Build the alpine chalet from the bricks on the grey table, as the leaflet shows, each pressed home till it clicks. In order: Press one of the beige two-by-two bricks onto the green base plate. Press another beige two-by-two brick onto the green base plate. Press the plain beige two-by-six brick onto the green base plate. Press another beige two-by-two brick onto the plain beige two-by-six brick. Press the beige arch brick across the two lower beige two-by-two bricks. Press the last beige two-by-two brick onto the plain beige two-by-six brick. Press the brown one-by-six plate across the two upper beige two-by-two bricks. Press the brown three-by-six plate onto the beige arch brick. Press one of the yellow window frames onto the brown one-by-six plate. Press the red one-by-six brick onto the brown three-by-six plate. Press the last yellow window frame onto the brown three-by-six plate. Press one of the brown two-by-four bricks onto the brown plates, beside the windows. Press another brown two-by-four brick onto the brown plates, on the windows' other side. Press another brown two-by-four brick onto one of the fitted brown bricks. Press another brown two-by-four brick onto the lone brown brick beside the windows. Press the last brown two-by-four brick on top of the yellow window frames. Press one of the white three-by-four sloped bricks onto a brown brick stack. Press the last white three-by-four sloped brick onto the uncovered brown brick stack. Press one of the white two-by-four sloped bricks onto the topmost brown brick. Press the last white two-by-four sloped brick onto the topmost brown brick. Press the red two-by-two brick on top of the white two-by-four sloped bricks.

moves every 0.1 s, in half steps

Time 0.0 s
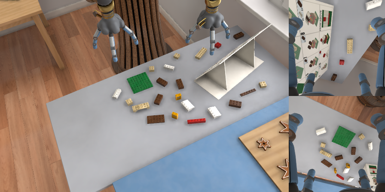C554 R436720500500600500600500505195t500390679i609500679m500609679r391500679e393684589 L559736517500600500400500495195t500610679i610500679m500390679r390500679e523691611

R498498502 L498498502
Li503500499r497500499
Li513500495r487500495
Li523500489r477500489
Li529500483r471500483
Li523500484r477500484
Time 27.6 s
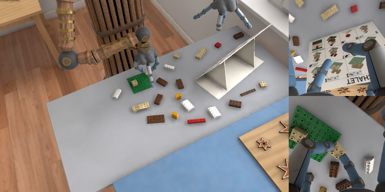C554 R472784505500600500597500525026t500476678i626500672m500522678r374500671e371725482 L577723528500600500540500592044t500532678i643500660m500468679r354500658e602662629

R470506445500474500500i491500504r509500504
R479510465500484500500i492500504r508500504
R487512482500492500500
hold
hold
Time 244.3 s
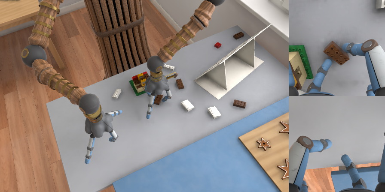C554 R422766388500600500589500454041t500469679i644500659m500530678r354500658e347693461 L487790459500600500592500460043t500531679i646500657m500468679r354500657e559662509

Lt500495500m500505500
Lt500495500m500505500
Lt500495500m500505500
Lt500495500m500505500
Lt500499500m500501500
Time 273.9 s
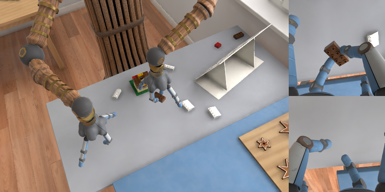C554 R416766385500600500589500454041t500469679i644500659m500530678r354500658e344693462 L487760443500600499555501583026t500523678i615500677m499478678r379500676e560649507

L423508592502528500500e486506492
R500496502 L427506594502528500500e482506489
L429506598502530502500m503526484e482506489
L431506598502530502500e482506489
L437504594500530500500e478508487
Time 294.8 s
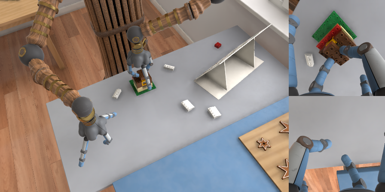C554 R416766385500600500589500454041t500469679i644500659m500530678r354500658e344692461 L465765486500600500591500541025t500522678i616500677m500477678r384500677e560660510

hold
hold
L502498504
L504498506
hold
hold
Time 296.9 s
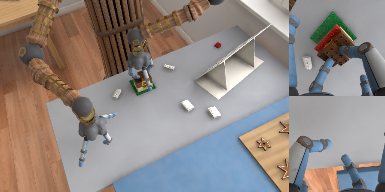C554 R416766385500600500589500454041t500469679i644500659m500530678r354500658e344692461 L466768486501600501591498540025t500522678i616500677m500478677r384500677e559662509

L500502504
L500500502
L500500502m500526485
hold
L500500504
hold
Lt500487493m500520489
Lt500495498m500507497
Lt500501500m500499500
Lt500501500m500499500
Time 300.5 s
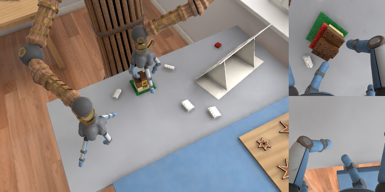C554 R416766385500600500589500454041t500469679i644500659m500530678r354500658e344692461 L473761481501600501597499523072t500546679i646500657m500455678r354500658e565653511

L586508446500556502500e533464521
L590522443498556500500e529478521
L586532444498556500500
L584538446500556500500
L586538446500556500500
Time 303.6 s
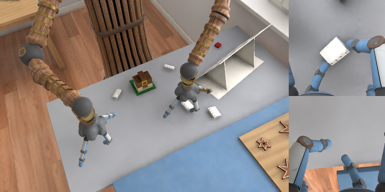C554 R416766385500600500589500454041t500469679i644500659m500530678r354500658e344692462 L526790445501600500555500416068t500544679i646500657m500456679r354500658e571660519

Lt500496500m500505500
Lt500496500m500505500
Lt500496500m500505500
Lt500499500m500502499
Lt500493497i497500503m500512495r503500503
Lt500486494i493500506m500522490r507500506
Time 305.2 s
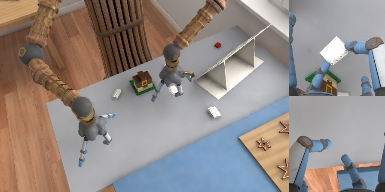C554 R416766385500600500589500454041t500469679i644500659m500530678r354500658e344692462 L506773462501600499550499413057t500539678i621500675m500462678r378500675e574646518

L422456568502508502500i495500502
L420456568502508500500r503500501
L420460568502508500500
L424464566502506500500r504500501e473488475
L428472562502506502500e467492473
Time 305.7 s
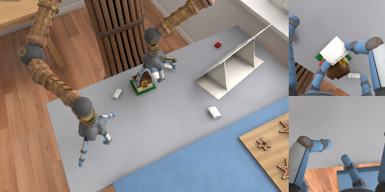C554 R416766385500600500589500454041t500469679i644500659m500530678r354500658e344692461 L484762480501600499544499410057t500539678i616500677m500462678r383500676e569641513

L438482552502506502500e471502477
L453492541
L471502529500502500500
L485508518500502500500
L494506508
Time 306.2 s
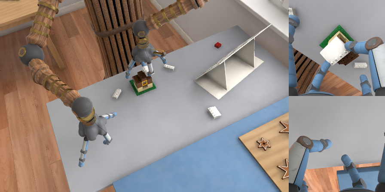C554 R416766385500600500589500454041t500469679i644500659m500530678r354500658e344692461 L473761489500600499541499409057t500539678i616500677m500462678r385500677e563642509

hold
hold
hold
L502510504500502498500
L502522504
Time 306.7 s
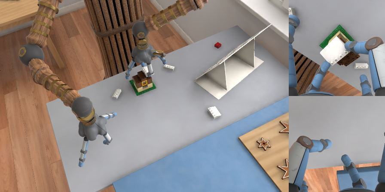C554 R416766385500600500589500454041t500469679i644500659m500530678r354500658e344692461 L473763489501600500540500408057t500539678i616500677m500462678r385500677e562643508

L500526504
L498524502
L498518502
L500512502
L502512504
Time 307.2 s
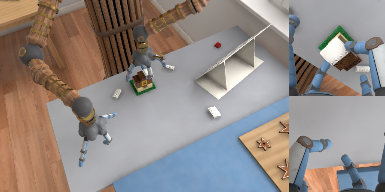C554 R416765385500600500589500454041t500469679i644500659m500530678r354500658e344692461 L472767489501600500540499408057t500539678i616500677m500462678r385500677e561647508

L502518504
L502524504
L502526504m500525489
L502522504m500527488
hold
L502514504
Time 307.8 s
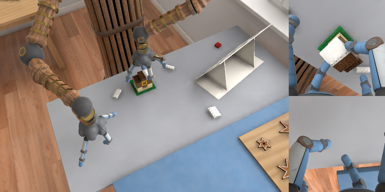C554 R416766385500600500589500454041t500469679i644500659m500530678r354500658e344692461 L472769489501600499540499408057t500539678i616500677m500463676r385500677e561649508

L502506504
L502502502e494496496
L502498502e494494496
L502498504
hold
hold
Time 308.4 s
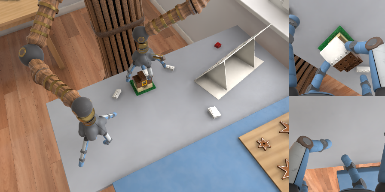C554 R416766385500600500589500454041t500469679i644500659m500530678r354500658e344692461 L472768489501600500540500408057t500539678i616500677m500462677r385500677e561648508

L502492502
L502486502
L500488502
hold
hold
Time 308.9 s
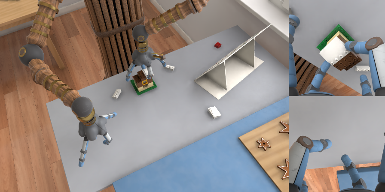C554 R416766385500600500589500454041t500469679i644500659m500530678r354500658e344692461 L472767489501600500540499408057t500539678i616500677m500462677r385500677e561646508

hold
L502504502
L502510502
hold
hold
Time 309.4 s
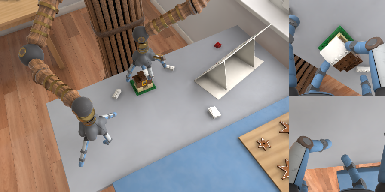C554 R416766385500600500589500454041t500469679i644500659m500530678r354500658e344692461 L472768489501600500540500408057t500539678i616500677m500462677r385500677e561648508

hold
Lt500491497m500514495
Lt500499500m500501500
Lt500501500m500499500
Lt500501500m500499500
Lt500502499m500498499
Lt500502500i502500499m500497500r498500499
Lt500504500m500495500
Lt500503500i508500496r492500496
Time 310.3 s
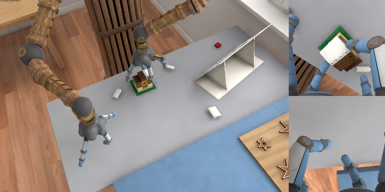C554 R416766385500600500589500454041t500469679i644500659m500530678r354500658e344692461 L472768489501600500540499408068t500545679i617500676m500457678r383500676e561647508

Li518500490r485500492
Lt500501500i520500488m500498501r479500487
Li518500488r484500490
Li511500492r489500493
Li508500494m500499500r493500495
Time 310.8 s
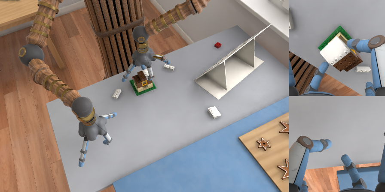C554 R416766385500600500589500454041t500469679i644500659m500530678r354500658e344692461 L472768489501600500540499408072t500546679i642500661m500454679r360500662e561647508

L500498504i505500496r494500495
L500496504r495500496
hold
L502490502
L502482502
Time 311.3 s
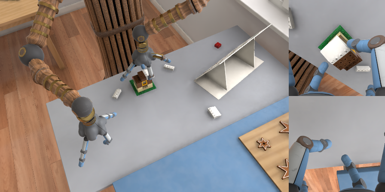C554 R416766385500600500589500454041t500469679i644500659m500530678r354500658e344692461 L472767489501600500540499408073t500546679i645500658m500453679r354500657e561647508

L502476502
L500476502
L500480502
hold
hold
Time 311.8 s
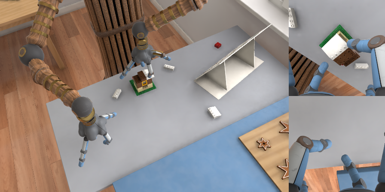C554 R416766385500600500589500454041t500469679i644500659m500530678r354500658e344692461 L472762489501600500540499408073t500546679i645500658m500453679r354500657e562644508

hold
R490496498 L508494494t500502500m500498500
R474496489 L517490480
R451496479 L533492459e510480506
R433496472 L548494441e514484510
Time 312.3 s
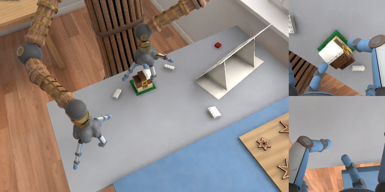C554 R408765381500600500589500454041t500469679i644500659m500530678r354500658e342692462 L477761482501600500540499408077t500548679i645500658m500452679r354500657e563641509

R429496470 L564496424e522492517
R441496474 L572502416e522496517
R458498483 L578512416e518506515
R474498489 L582520418498502500500e514516512
R488500498500500502500 L586524424e516520514
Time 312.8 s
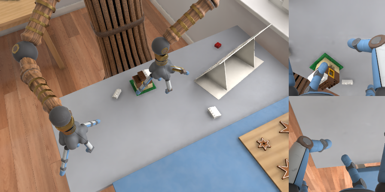C554 R395765375501600500589500454041t500469679i644500659m500530678r354500658e338689463 L498764459501600501539500408077t500548679i645500658m500452679r354500657e569641513

L590524431e510522510
R502498504 L594526437e512524512
L598524443498500500500e510528510
L601526451e514530516
L605524453e512530516
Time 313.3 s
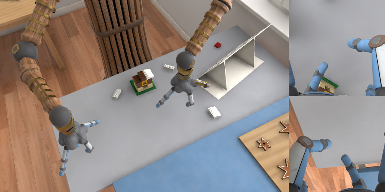C554 R395765375500600500589500454041t500469679i644500659m500530678r354500658e338689463 L524771443500600501538501408077t500548679i645500658m500452679r354500657e573647518

L607524461e510532514
L607526467e508534514
L607524471e504532510
L599522477498500500500e500532506
L585518482e496532502
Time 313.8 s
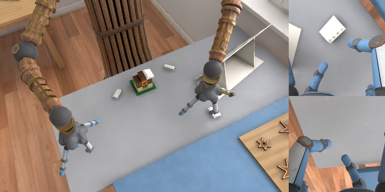C554 R395766375500600500589500454041t500469679i644500659m500530678r354500658e337689463 L552778434500600501538501408077t500548679i645500658m500452679r354500657e576655521

L566516488e492528498
L544512493
L524508497
L510504500
hold
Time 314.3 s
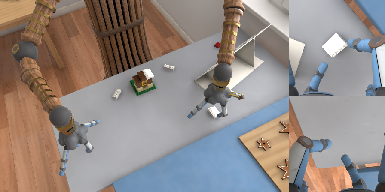C554 R395766375500600500589500454041t500469679i644500659m500530678r354500658e337689463 L561781432500600500538500408077t500548679i645500658m500452679r354500657e575658522

hold
hold
L500506504
L500518504
L500530504500502500500
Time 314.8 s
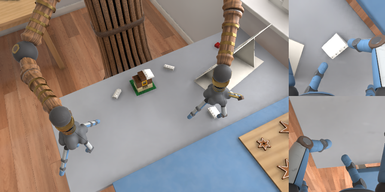C554 R395766375500600500589500454041t500469679i644500659m500530678r354500658e338689463 L561784432500600500538500408077t500548679i645500658m500452679r354500657e575660522

L502536502
L500530504
L500518504
L500506502
L500502504
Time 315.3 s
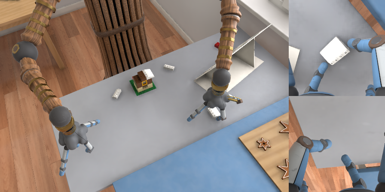C554 R395766375500600500589500454041t500469679i644500659m500530678r354500658e338689463 L561790432500600500538500407077t500548679i646500658m500452679r354500657e572665522

hold
hold
Lt500498500m500503500
Lt500496500m500505500
Lt500496500
Lt500496500m500505500
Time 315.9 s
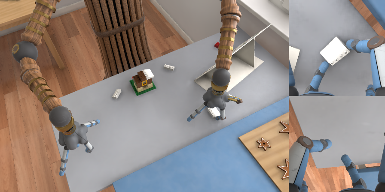C554 R395766375500600500589500454041t500469679i644500659m500530678r354500658e338689463 L561790432500600500538500407068t500544679i645500658m500456679r354500657e573665522

L500498502t500496500m500505500
Lt500496500m500505500
Lt500496500m500505500
Lt500501500m500501500
Lt500494497i498500502m500510496r502500501
Lt500486494i493500506m500521491r505500505
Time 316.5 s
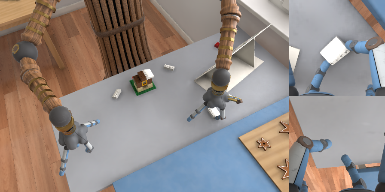C554 R395766375500600500589500454041t500469679i644500659m500530678r354500658e338689463 L561790432500600500538500407060t500541678i645500658m500461679r355500658e573665522

L500496502t500480492m500527487r507500506
L500484502i492500506r508500506
L498472502500498500500i492500506r508500506e498484492
L486460498500492500500i492500506r508500506
L470452489500482500500i492500505r508500505
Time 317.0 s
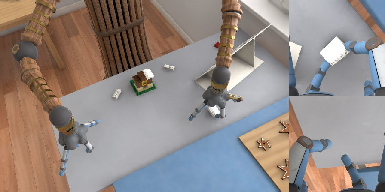C554 R395766375500600500589500454041t500469679i644500659m500530678r354500658e338689463 L560785432500600500540500408057t500539678i634500668m501462678r366500667e574661521

L441460476500468500500i492500505r508500505
L415472464500454500500i493500504r508500505e449492453
L397478459500444502500i492500504r508500505e438496444
L391478457500440500500r508500504e431498448
L389478461500438500500i494500503r505500502e427502448
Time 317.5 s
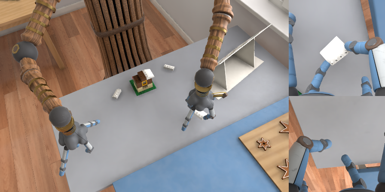C554 R395766375500600500589500454041t500469679i644500659m500530678r354500658e338689463 L536777422500600500576500435057t500539678i622500674m501462678r378500675e563657511

L389476465500434500500i494500503r503500501e423496450
L387476473500430500500r504500501e425498456
L387478481498428500500e429498460
L392480493498428502500e439498464
L398480503498428502500e447494470
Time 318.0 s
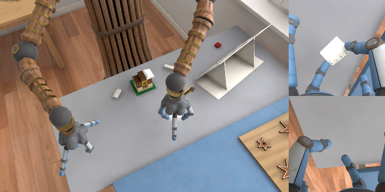C554 R395766375500600500589500454041t500469679i644500659m500530678r354500658e338689463 L506772414500600500600500495057t500539678i616500677m501462678r385500677e546654500

L407482517500428502500e457492477
L415482530500430502500e468488483
L423482542500432500500e478482489
L430482552500434500500e488480494
L438482558500436502500e492478494
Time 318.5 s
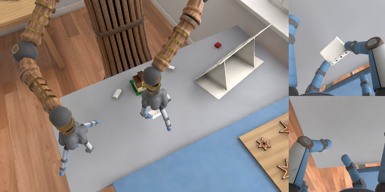C554 R395766375500600500589500454041t500469679i644500659m500530678r354500658e338689463 L483767423501600499582500558057t500539678i616500677m501462678r385500677e540647496

L446484570500436502500e498478496
L452482579500436502500e506476500
L456482587502438502500e508474502
L459482593502440502500e508476502
L463482599502440502500e508478502
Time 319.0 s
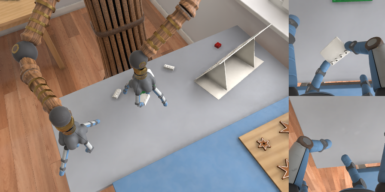C554 R395765375500600500589500454041t500469679i644500659m500530678r354500658e338688463 L469763444500600499535501594057t500539678i616500677m501462678r385500677e542638496

L469482603502440502500
L471480605502442502500e526510513
L473482607502444500500e526526513
L477490605502446500500e518516509
L479496591502454502500e508510504
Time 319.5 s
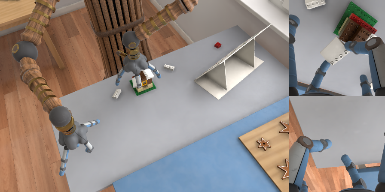C554 R395766375500600500589500454041t500469679i644500659m500530678r354500658e338689463 L461759472500600499481501598057t500539678i616500677m501462678r385500677e548637499

L484502572502464500500
L491508548502476500500
L495512528502488500500
L500508512
L502502506500498500500
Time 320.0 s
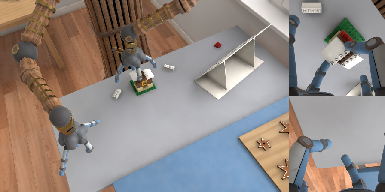C554 R395766375500600500589500454041t500469679i644500659m500530678r354500658e338689462 L459761483500600500462500592057t500539678i616500677m501462678r385500677e548640500

hold
L500498502
L500498502
hold
L500504502500500502500
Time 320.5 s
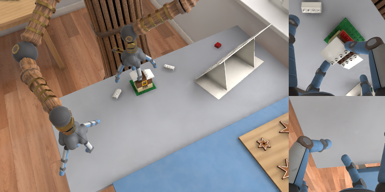C554 R395766375500600500589500454041t500469679i644500659m500530678r354500658e338689462 L459761483500600500461500592057t500539678i616500677m501462678r385500677e549641500

L498514502500500504500
L500522502
L502526502e494514498
L502522502m499526488
L502514502
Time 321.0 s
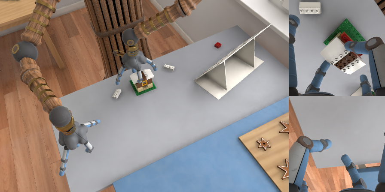C554 R395766375500600500589500454041t500469679i644500659m500530678r354500658e338689463 L458767483499600500461500592057t500539678i616500677m501462678r385500677e548644500

L502510504
L502514504
L502520502
L502524502
L502522502
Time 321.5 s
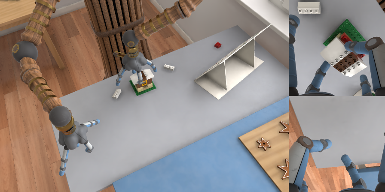C554 R395765375500600500589500454041t500469679i644500659m500530678r354500658e338689462 L458769483498600500461500592057t500538678i616500677m500462677r385500677e548646500

L502520502
L502516504
L502508504
L502502504
L502498504
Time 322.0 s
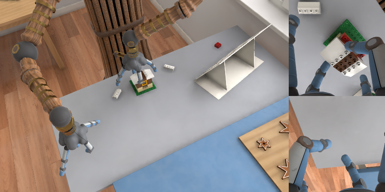C554 R395766375500600500589500454041t500469679i644500659m500530678r354500658e338689462 L458769483499600500461500592057t500539678i616500677m500462677r385500677e548646500

L502496504
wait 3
L500498502
Lt500491496m500514495
L500496502t500499500m500501500
Lt500501500m500499500
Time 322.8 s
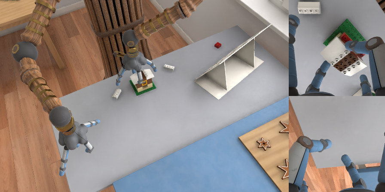C554 R395766375500600500589500454041t500469679i644500659m500530678r354500658e338689463 L458768483499600500461500592060t500540679i616500677m500461678r385500677e548646500

Lt500501500m500498500
Lt500501499m500498499
Lt500502500i502500499m500498500r498500499
Lt500506500i514500493m500494500r487500494
Li519500489m500494501r483500491
Li518500489m500495501r480500488
Li514500490r482500488
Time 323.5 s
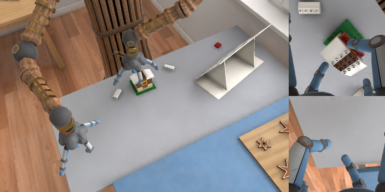C554 R395766375500600500589500454041t500469679i644500659m500530678r354500658e338689463 L458768483499600500461500592074t500547678i633500668m500454678r368500668e548646500

Li512500491
Li508500493m500499500r493500494
Lr497500497
L502498502i502500498
L502496502
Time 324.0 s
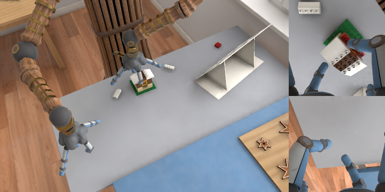C554 R395766375500600500589500454041t500469679i644500659m500530678r354500658e338689463 L458768483499600500461500592076t500547678i645500658m500452679r355500658e549646500

Li501500499r499500499
L500492504e498492498
L502484506500498500500e498486498
L514474512500494500500
L531468525500486500500
